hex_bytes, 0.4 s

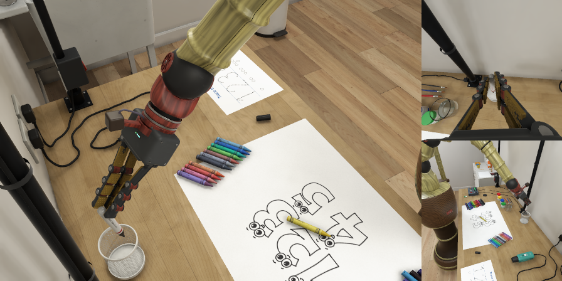R -208 602 392, -55 73 -40, -56 2 83, 15. Camera 835, -3 74 67, 100 4 0

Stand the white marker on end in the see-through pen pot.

5D880EAE1800800800EE7
